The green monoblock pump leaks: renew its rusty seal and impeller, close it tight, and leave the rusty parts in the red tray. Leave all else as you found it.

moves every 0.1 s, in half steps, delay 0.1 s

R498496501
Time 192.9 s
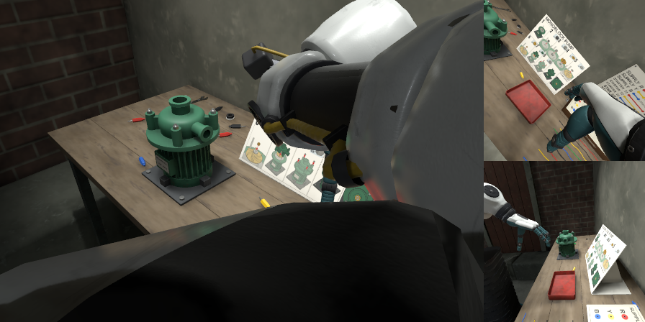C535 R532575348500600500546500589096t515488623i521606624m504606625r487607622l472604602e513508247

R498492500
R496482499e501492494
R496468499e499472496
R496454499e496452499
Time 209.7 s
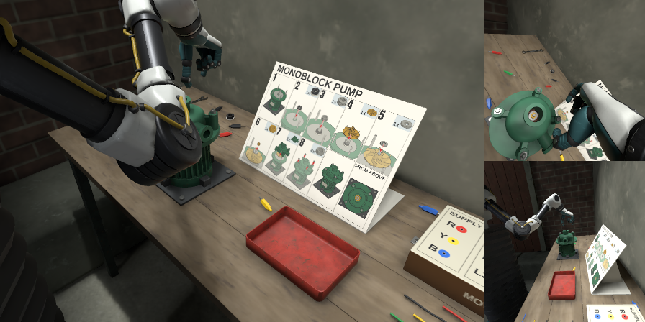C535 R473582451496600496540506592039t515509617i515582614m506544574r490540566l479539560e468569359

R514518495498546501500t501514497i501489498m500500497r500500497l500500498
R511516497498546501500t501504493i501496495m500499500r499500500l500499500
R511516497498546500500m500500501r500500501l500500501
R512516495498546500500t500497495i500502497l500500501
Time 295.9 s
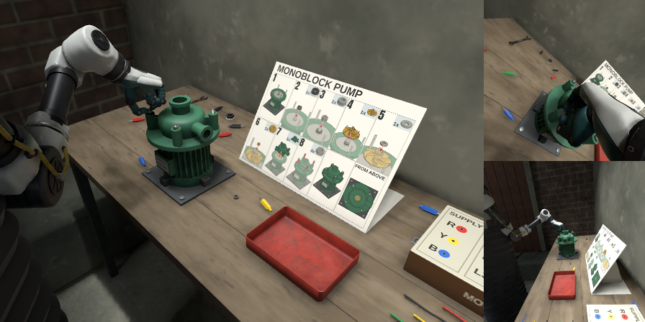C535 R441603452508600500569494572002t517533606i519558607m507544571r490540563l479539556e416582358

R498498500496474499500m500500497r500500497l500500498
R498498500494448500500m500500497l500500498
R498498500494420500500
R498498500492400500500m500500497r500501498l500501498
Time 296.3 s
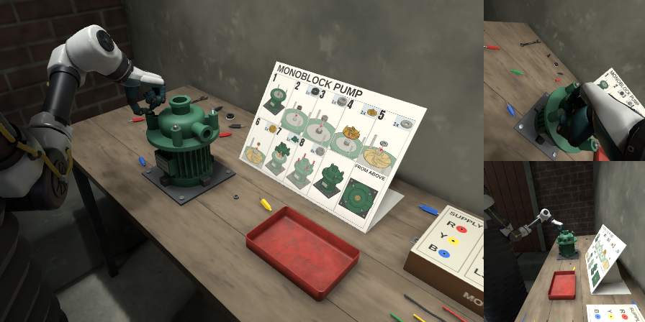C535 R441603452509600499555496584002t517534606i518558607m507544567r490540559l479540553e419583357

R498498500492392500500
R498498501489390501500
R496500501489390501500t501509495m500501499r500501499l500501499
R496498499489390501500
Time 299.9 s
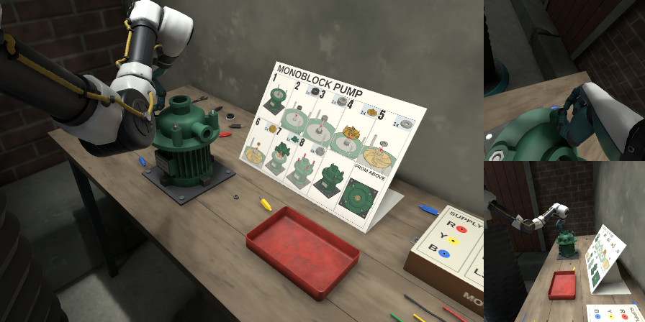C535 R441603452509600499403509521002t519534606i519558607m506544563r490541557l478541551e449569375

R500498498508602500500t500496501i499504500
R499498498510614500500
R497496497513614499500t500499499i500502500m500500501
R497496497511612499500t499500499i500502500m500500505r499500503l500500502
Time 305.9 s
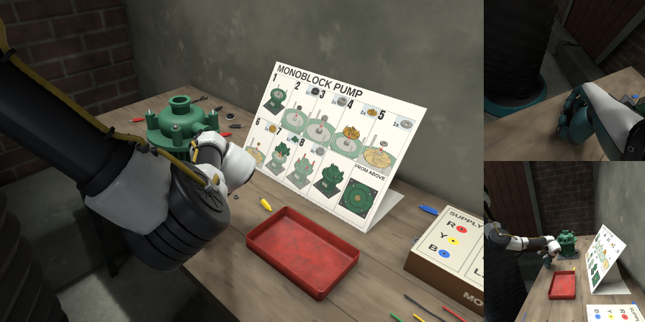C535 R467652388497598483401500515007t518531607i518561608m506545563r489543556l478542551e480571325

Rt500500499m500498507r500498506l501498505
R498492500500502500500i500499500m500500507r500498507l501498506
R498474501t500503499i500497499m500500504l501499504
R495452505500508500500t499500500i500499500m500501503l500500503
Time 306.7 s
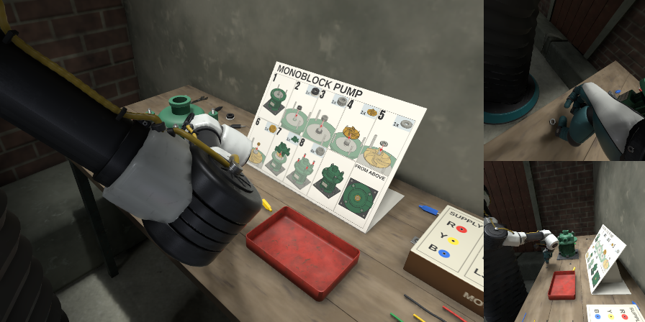C535 R464639392495599484406501535009t517530606i518564608m506544574r490540566l478539559e489562320

R464412555505560497500
R469416558505556497500
R474416564505558495500
R477414568506558493500
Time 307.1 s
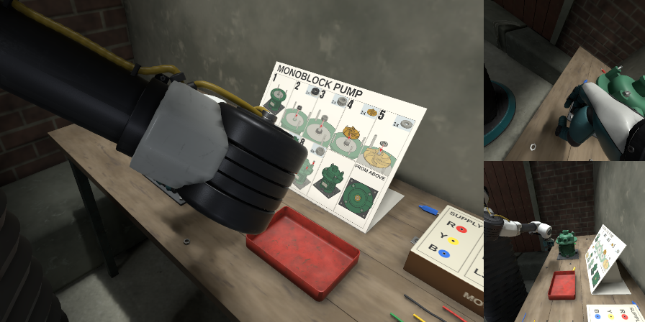C535 R457621403492599490430502572009t518530606i518564608m506544574r490540566l479539559e498549318

R482418574506560493500
R487420579504564491500
R492428581503564488500
R494436581501562488500
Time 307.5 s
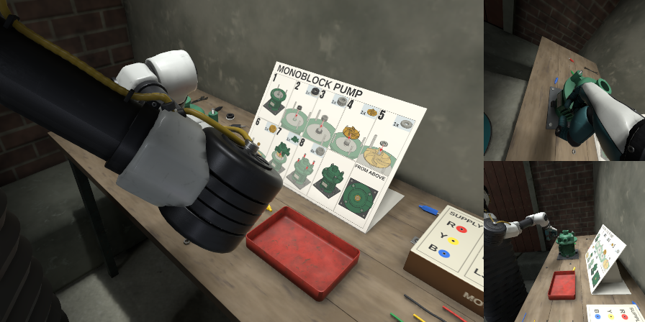C535 R453604418494600497468501595009t518530606i518564608m506544574r490540566l479539559e490561321

R496444583499564489500
R500452584498566491500
R502462583496566491500
R505472580494566490500
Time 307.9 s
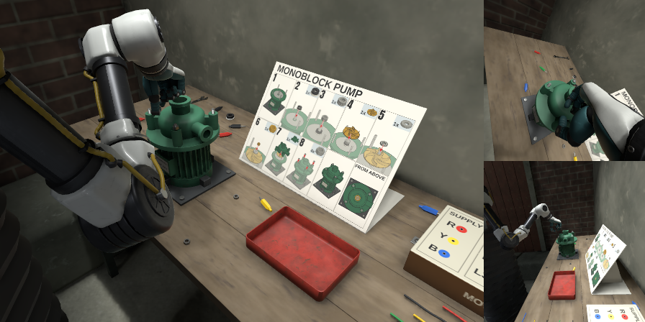C535 R453592436499600499514501599009t518530606i518564608m506544574r490540566l479539559e456583343

R508486576494566492500
R511494573496566493500
R512504569496566493500
R514514567495566495500
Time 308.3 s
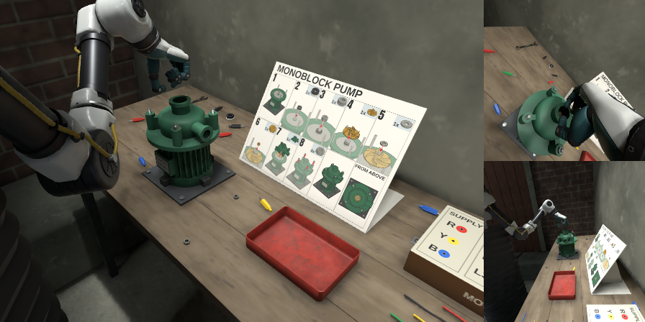C535 R456588452502600495559502581009t518530606i518564608m506544574r490540566l479539559e434579366

R514524559497564497500
R514528551499558498500
R514534543499552498500
R512540534498542500500
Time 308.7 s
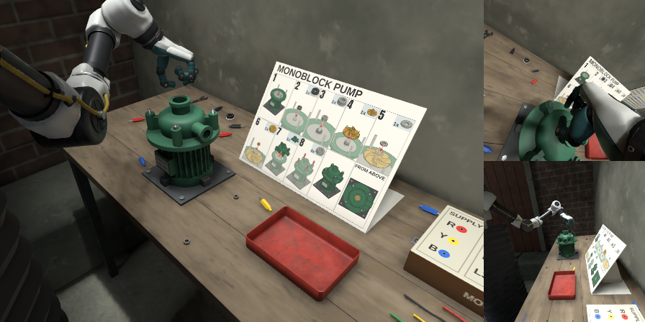C535 R459593466501600492589503545009t518530606i518564608m506544574r490540566l479539559e428567381

R507544522500532500500
R502538509
R500528500
R499514496
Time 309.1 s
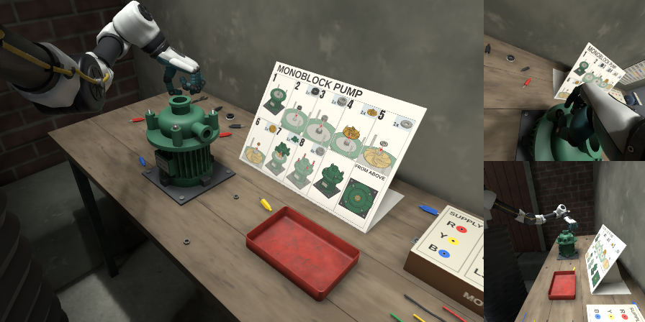C535 R461602471500600491597503523009t518530606i518564608m506544574r490540566l479539559e427558389

hold
hold
Rt500505500i501495500
hold
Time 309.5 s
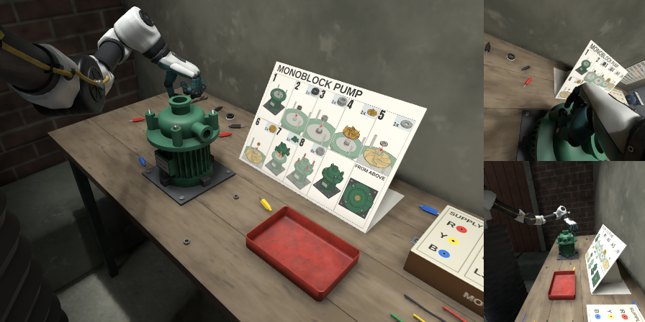C535 R462604471500600491597502524008t518530606i518564608m506544574r490540566l479539559e427559389

R497496497500496500500i501495500
R499496498500488500500t500499499i500499499
R499498498500470502500t500501498i500496498m500500499r500500499l500500499
R499498498501446504500t500502498m500500497r500501498l500500498
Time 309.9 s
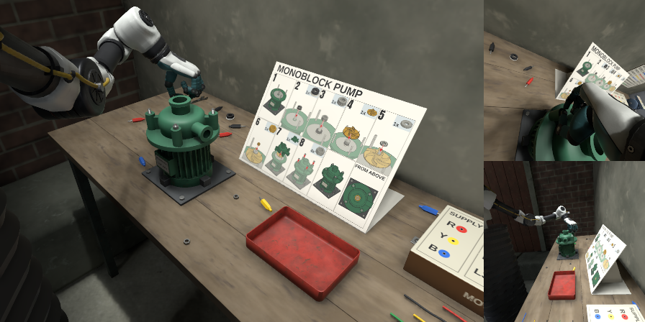C535 R461604471500600491595503530004t518533606i518560608m506544574r490540566l479539559e427560388

R500496498500418508500t500503499i500496499r500500497l500500497
R500496498500394510500t500504499m500500497r500500497
R500496500501384511500t500505498i501495498m500500497r500500497l501501498
R500498500501380511500t499506497i501494497m500500497l501501498
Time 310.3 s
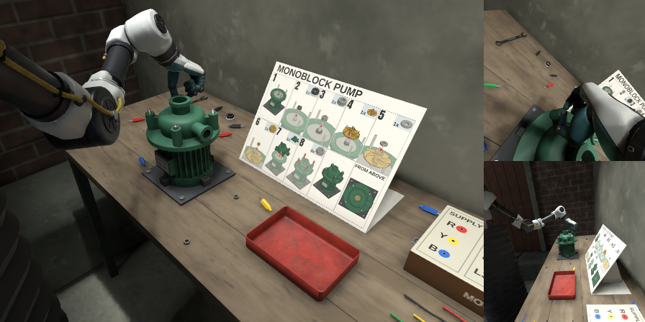C535 R462604471500600490558508581003t518533606i518559608m506544570r490540562l478539556e434569379

R500498502501384511500i501493497m500500497r500501498
R498498501501390511500t500506498m500500497r500501498l500501498
R496498501501396511500t500507498i502492496r500501498
R496498501500400510500t500508497m500501498r500501498l500501498
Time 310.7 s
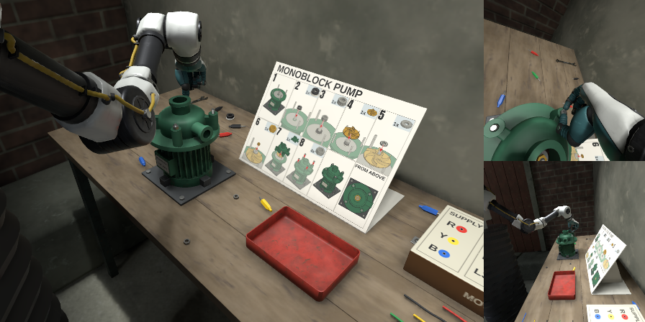C535 R462604472501600491480509598002t518534605i518558608m506544566r490541560l479541554e449568376

R496498499500408510500i502491495m500501498r500501498
R496498499500422508500
R496498499500452506500t500505498i500494497
R497498497500504502500t500501500i500499500m500500501r500500501
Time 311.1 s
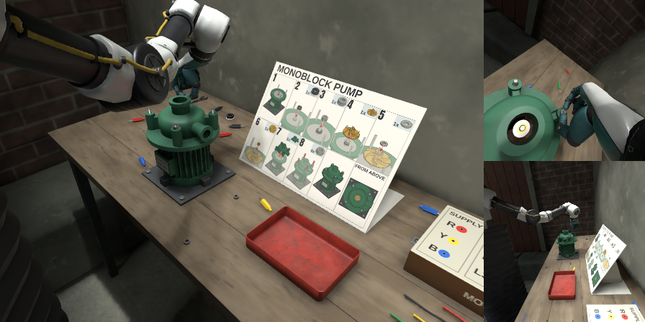C535 R461603472501600491427506568002t518534606i519558608m506545564r490542558l478541552e454555386

R499500498501548496500t500498500i500502500l500500501
R499500496500578492500t500496501i500504500
R499498496500592492500t500495500i500505500
R497496495500600492500t500497500
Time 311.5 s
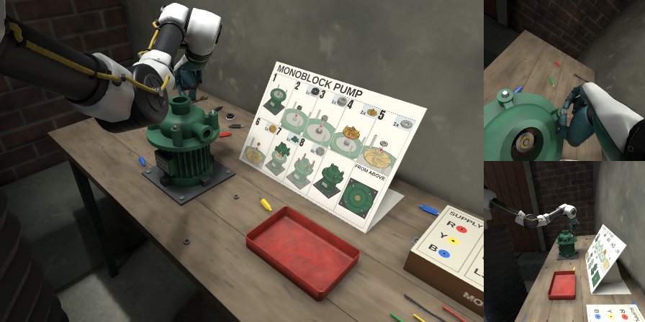C535 R462604472500600491456509590006t518531606i519560608m506545565r490542559l478541553e454561381

R497496495500606490500t500500499
R497496497500612490500t500501500i500502500m500499501r500499501
R499496498501616488500t499501501i499500500m500499504r500499503l501499503
R499496498501620488500t499504501i499495500m500499509r500499507l501498506
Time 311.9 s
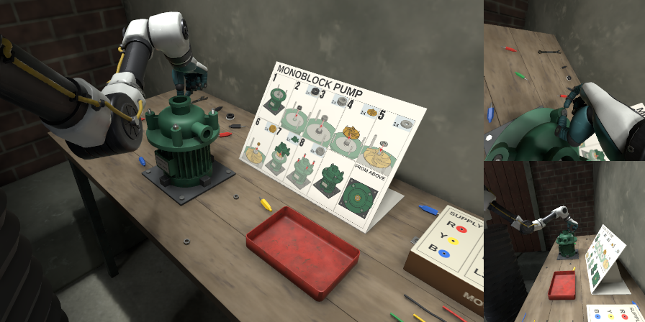C535 R462604471499600491532509594009t518530606i519564608m506544566r490541559l478541553e443570375

R497494497501620488500t499505500i499495500r500499506
R497494497501606488500t500503500i500499500
R497494497500584490500t501501499i501498498m500500501
R499494498500536494500t501504497i501495496m500500497r500501498l500500498
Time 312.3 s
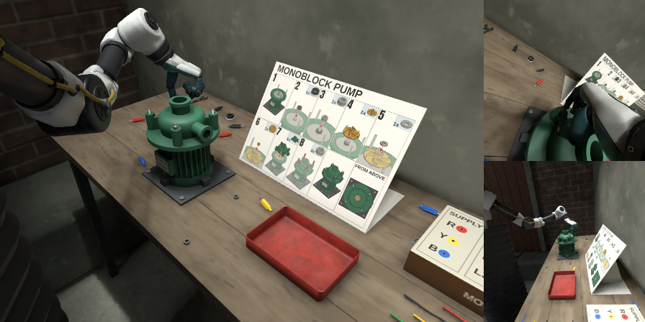C535 R462604471499600491590504543005t517533607i518562608m506543574r490540566l479539559e430565384

R499494498500482500500t501508496i501491495r500500497
R500496498499436506500i501493497m500500497r500500497l501500497
R500496498500404508500t501508497i501493498m500500497r500500497
R500496498502386509500m500500497r500500497l501501498
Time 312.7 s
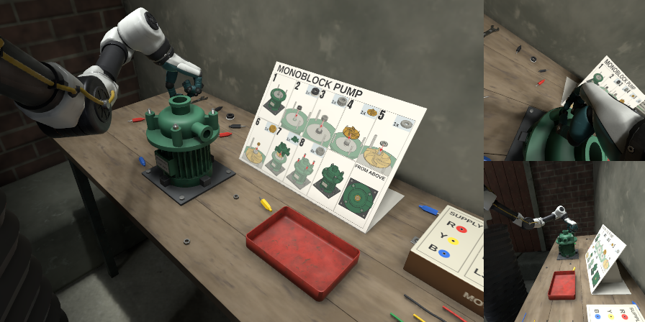C535 R461604471499600491580506560002t518534606i519558606m507543571r490540563l479539557e430566383

R500498500501380511500t500509496m500500497r500500497l500500498
R500498500500384510500i502492496m500500497r500500497l500500498
R500498500500388510500t500510495m500500497l500500498
R500498500501392511500m500500497r500501497l500501498
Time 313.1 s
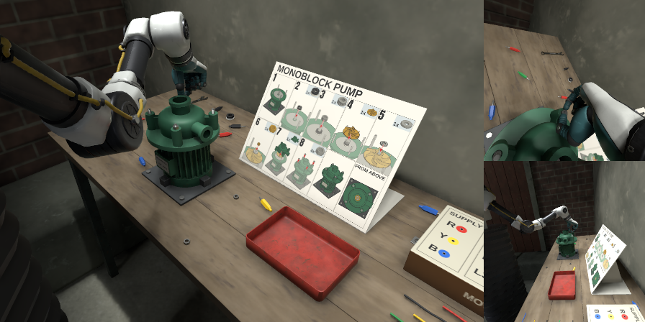C535 R461604472500600490507510599002t518534606i519558607m507544567r490540559l479540554e444570376

R498498500501398511500
R498498501501404511500m500501498l500501498
R498498501502416509500
R498498500500434506500t500508496i501494497r500501499
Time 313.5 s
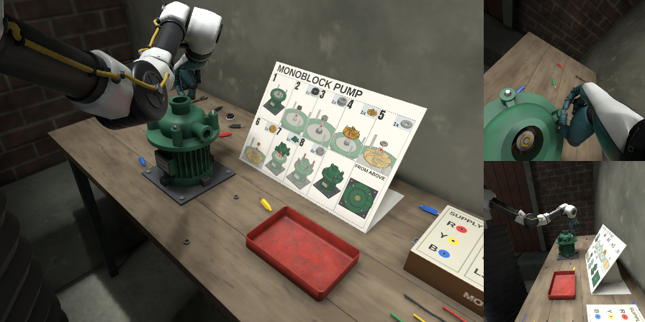C535 R461604472500600491439508579002t519534606i520558607m507544564r490541557l479541552e454560382

R500498500500482502500t500503499i500498499l500500501
R500498500500532498500t500499500i500501500m500499501r500500501
R500498498501568494500t499496501i499503500r500499501
R499498496500586492500i500504500
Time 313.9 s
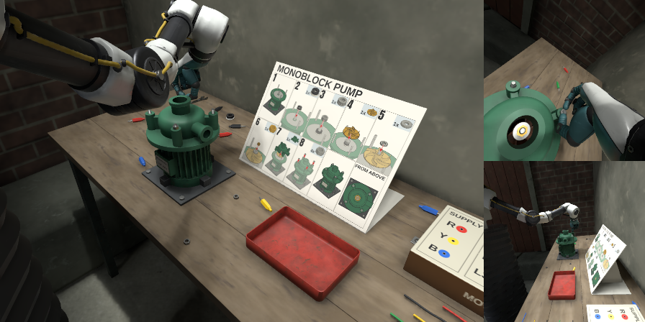C535 R462604472500600491438507578003t519534606i520559607m507544564r491541557l478541552e454556385

R497498495500596492500t500497500
R495496497502602492500i500502500m500500501r500500501l500499501
R497496497502610490500i499502501m500500505r500499504l501499504
R497494497501614488500t499500500i498502501m500500506l500499503
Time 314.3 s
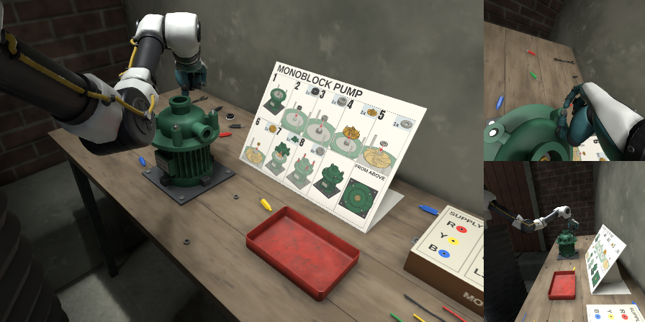C535 R462604472499600491504509599008t518530606i520562607m507544565r491541558l478540553e449568376

R499494498499616487500t499505500i499496501m500500508r499500507l501499506
R497496497499620487500
R497496495499612487500i500495500
R497496497500592490500t501500499i500500499r500500501l500500501
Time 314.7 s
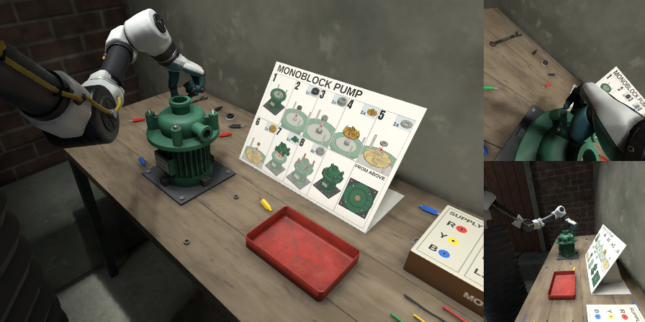C535 R462604471499600491578506562004t517533606i518560608m507543573r490540565l479539559e433568380

R499496498500566492500t501502498i501498498m500500499r500500499l500500499
R499494498499534496500t501503498i501497498m500500497r500500497l500500497
Rt500504499i500496499
Rt500504499i500496499m500500497r500500497l501500497
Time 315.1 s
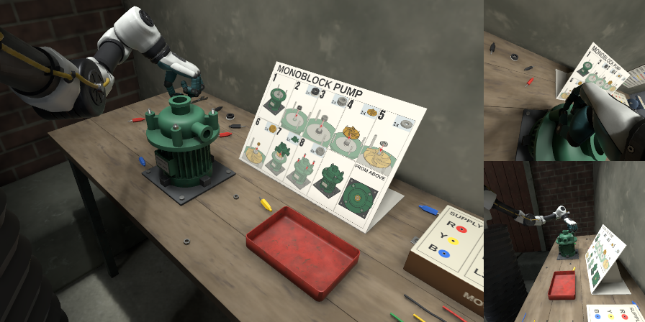C535 R461604471500600491596503527002t518534605i519558607m507543572r490540564l479539558e427560388

Rt500505498i500495498m500500497r500500497
R499498496500492500500t500506498i501494498m500500497l500501498
R499498498500470502500t500507497i501494497m500500497r500501498l500501498
R499498498501442504500t500508497i501493497m500500497r500501498l500501498
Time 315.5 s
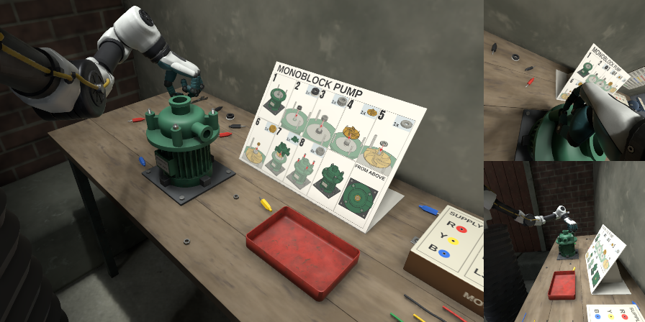C535 R461603471500600491595503532002t518534606i518558607m507543568r490540561l479540555e427560388

R500500498500412508500t501509496i502492496r500501498l500501498
R500500498500392510500m500501498r500501498l500501498
R500500500500382510500t500510495i501491495m500501498r500501498l500501498
R498500500501380511500
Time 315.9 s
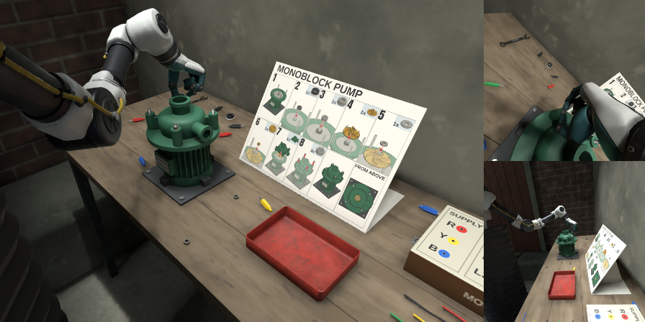C535 R462603471500600491555508583002t519534606i519557607m507544565r490541558l478541552e435569379

R498500500501384511500
R498500500501390511500m500501499r500501499
R498500500500396510500
R498500500500402510500
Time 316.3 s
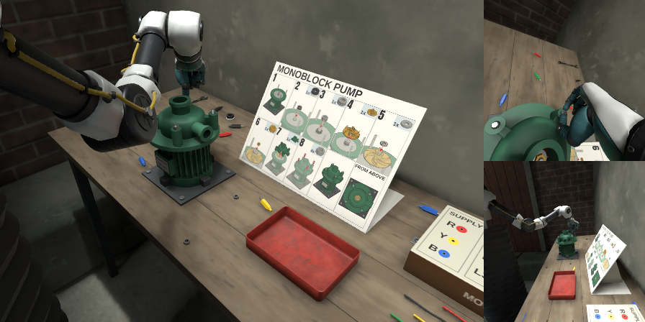C535 R461603472500600491476509597002t519534606i518557607m507545563r490542557l478542551e450567376

R498500500502412509500
R500500500502426509500
Rt500505498i501495498
R500498500500512500500t499500500i500499500
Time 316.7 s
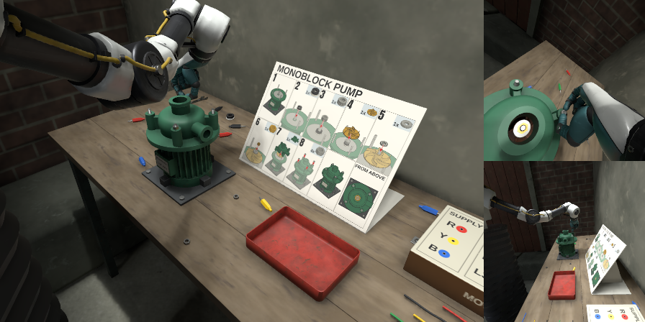C535 R461603472500600491426506567003t519534606i518557607m507545563r490543557l478542551e454554387

R500500498500556494500t500498500i500502500
R501500496500580492500t499495502i499505500
R499498496500592492500t499495500
R497496495500602492500t500498500
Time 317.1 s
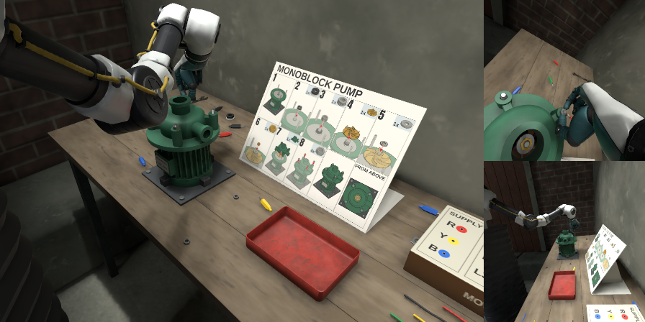C535 R462604472500600491460509591008t519530607i518561607m507545563r490543557l478542551e454562380

R497494495500606490500t500500499i500502500m500499505r500499502l500499501
R497496497501610488500t500501500i500502500m500498507r500498507l501498505
R497496497501616488500t499504500i500497501m499499510r500498509l501498508
R497496497501620488500t499505500
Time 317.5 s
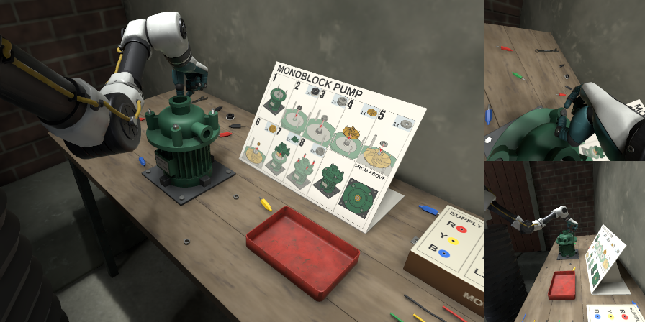C535 R462604471499600491536509593009t518529607i518563607m507544569r490541561l479540555e443570376

R497494497501620488500t499505500i500495500
R497496497499600489500t500500499i500499499m500500501
R497496497498574491500t501502498i501497498m500500499r500500499l500500499
R499494498499524496500t501503498i501497498m500500497r500500497l500500497
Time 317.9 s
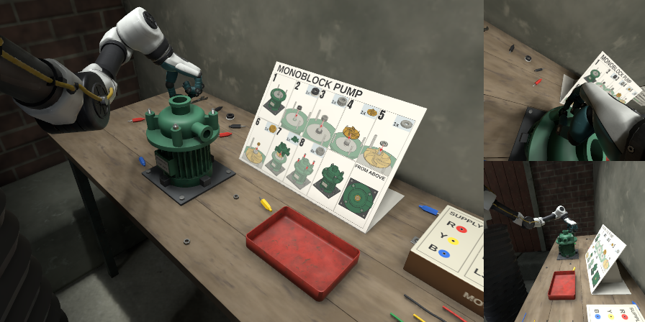C535 R462604471499600491592504540004t517532606i518560608m506544574r490540566l479539559e429564384

R499494498500472500500t501505498i501495498
R501496496500426506500t500505498m500500497r500500497l500500497
R500498498500398508500t500506497i500495498m500500497r500500497
R500498498500386510500t500507497i501494498m500500497r500500497l501501498
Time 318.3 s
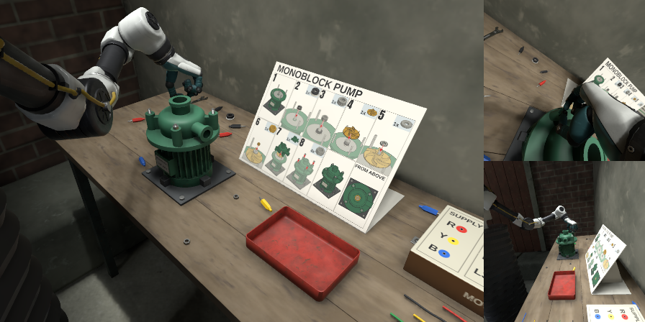C535 R461603471499600491577506563002t518533606i519558607m506544570r490540562l479539556e431566382

R500498500500380510500i501493497m500500497l501501498
R500498500501382511500t500508496m500500497r500501498l500501498
R500498500501386511500t500509496i501492497m500500497r500501498l500501498
R500498500501392511500
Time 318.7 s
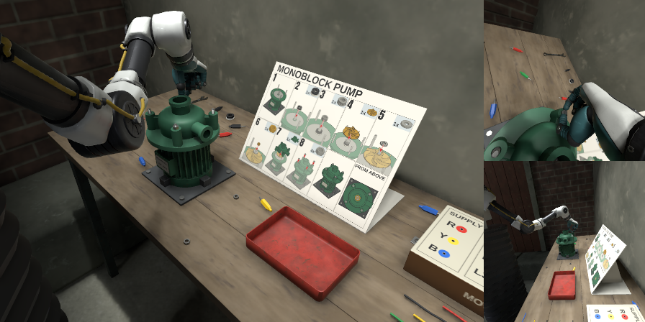C535 R461603472500600491503509600002t518534606i518558607m506544566r490541559l479541553e445570376

R498498500501400511500t500510495i501492496m500501498r499501498l500501498
R498498500500406510500
R500498500500420508500
R500498500500442506500t500507497i501494497m500500499
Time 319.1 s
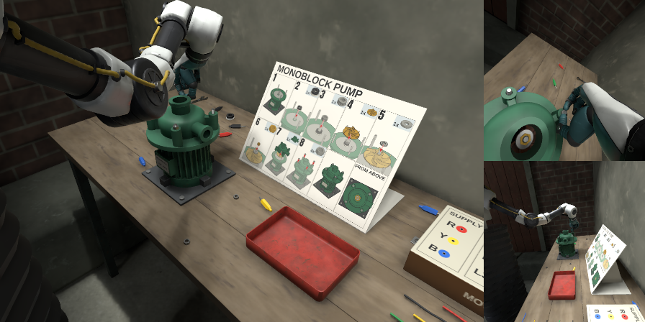C535 R461603472500600490437508577002t518534606i518558607m506545564r490542557l478542551e454559383

R500498500501492502500t500502499i501498499m500499500
R500498498501540496500t500499500i500501500m500500501
R501498496500572494500t499496500i499504500m500500501
R499498496500588492500t499495501i499505500
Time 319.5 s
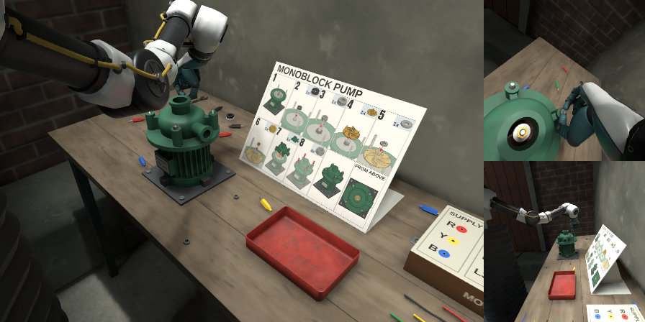C535 R462603472501600491440508580003t519533606i519558608m506544564r490542557l478542551e454557385

R497498497502598492500t499497500
R495496497502604490500i500503500m500499502r500500502l500499501
R497496495500608490500m500499505r500500504l500500503
R497496495499616489500i500501500m500500506r500499503l500499504
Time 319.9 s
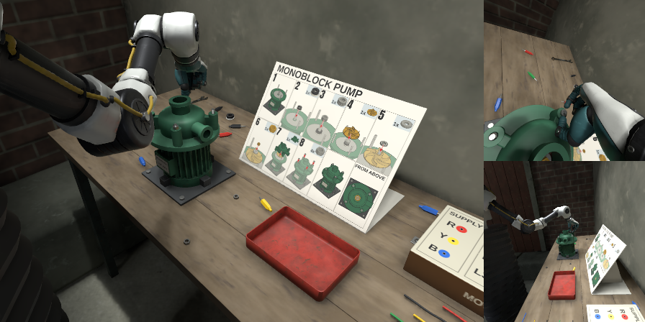C535 R462604472500600491508509599009t518529606i518563607m506544566r490542558l478541552e448569375

R499496498499618487500t500505500i500495500m500500508r500499507l501498507
R497496497499618487500i500495500
R497496497499608487500
R497494497500586490500t500499500i500500499
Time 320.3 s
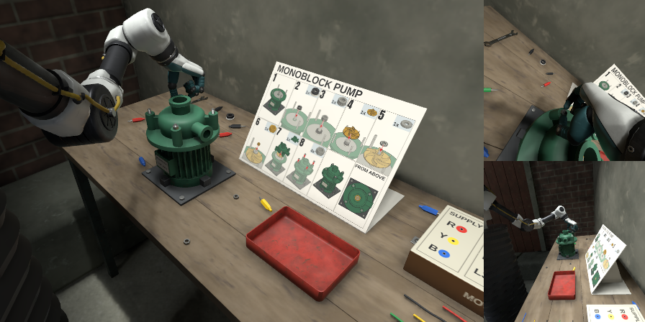C535 R462604471499600491581506559004t517532606i518560608m506543574r490540565l479539559e433568380

R497494497500546494500t501502498i501497498m500500499r500500499l500500499
R499496498498494500500t501505497i501494497m500500497r500500497l500500497
R500496498499444504500t501508496i502492496l501500497
R500496498500408508500i501493497m500500497r500500497
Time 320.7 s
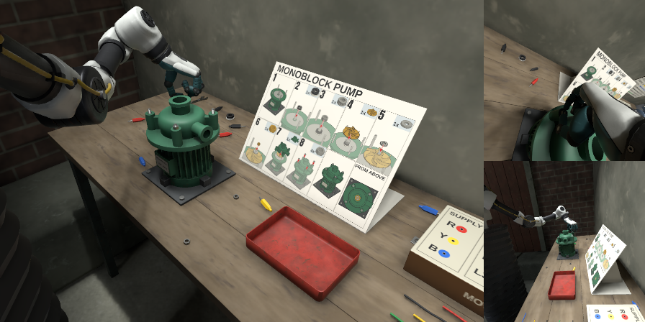C535 R461603471499600491590504543002t518533605i519558606m506543572r490541564l479539558e428562386

R500498498500388510500t500509496i501492497m500500497r500500497l501501498
R500498500501380511500m500500497l501500498
R500498500501384511500m500500497r500500497l500500498
R500498500501388511500m500500497l500500498
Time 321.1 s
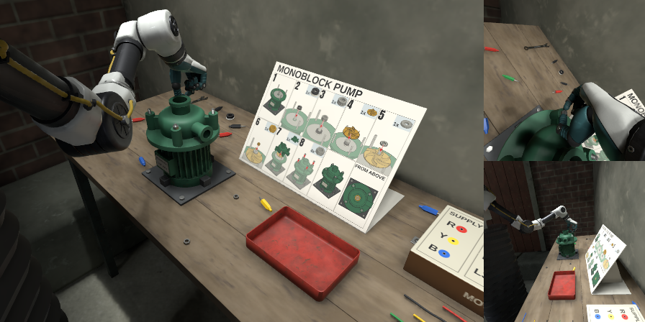C535 R461603472500600491531509595002t518534606i519558607m506543569r490540561l479540555e439570377

R500498500501392511500m500500497r500501497l500500498
R500498500502396509500
R500498500500400508500m500501497r500501498l500501498
R500498500500414508500
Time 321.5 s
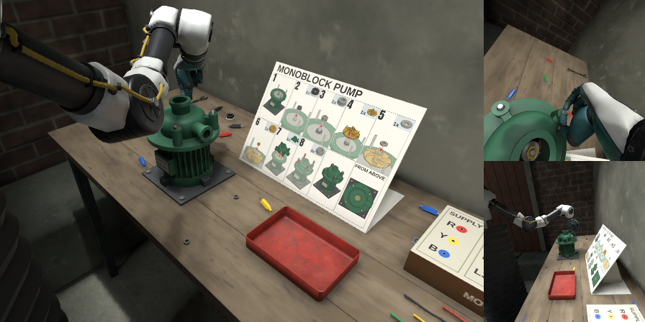C535 R461603472501600491456508589002t518534606i518558607m506543565r490541558l479540553e452564378

R500498500500430508500
R498498500500454506500m500501499r500501499l500501499
R498498500501480502500
hold
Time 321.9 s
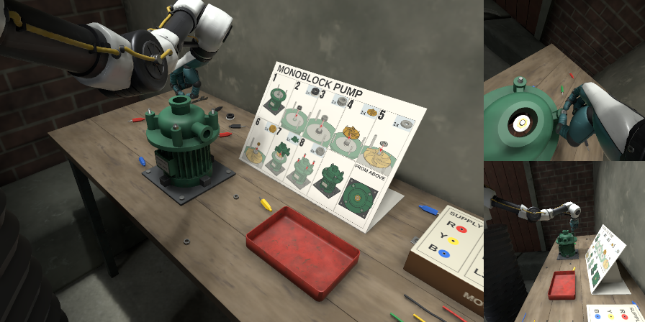C535 R461603472500600491422506562002t519534606i518558607m506545563r490542556l478541551e454550389

R500498498500498500500
hold
hold
R499496498
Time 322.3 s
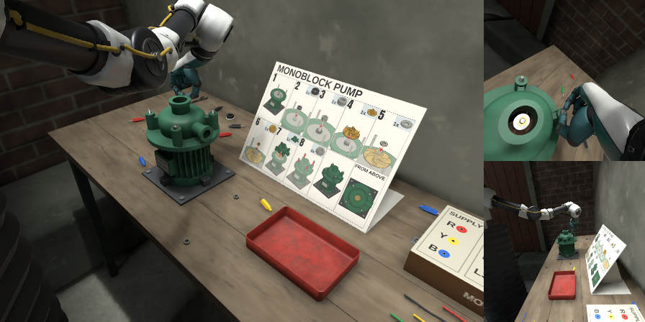C535 R461603472500600491421506561003t519534606i518558607m506545563r490542556l478541551e454550390

hold
hold
hold
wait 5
R499498498500526498500t499506497i501494497
